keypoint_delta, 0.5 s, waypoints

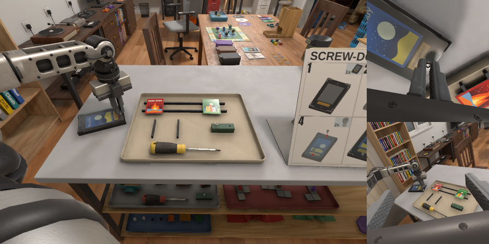R 277 -9 133, -66 15 74, 75 5 66, 110. L -224 397 491, 0 100 0, 75 0 66, 7. Base. Head 34 43. Camera 431, 0 68 73, 100 0 0

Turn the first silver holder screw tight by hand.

L500500500497500474503500527 B500500500 E500500
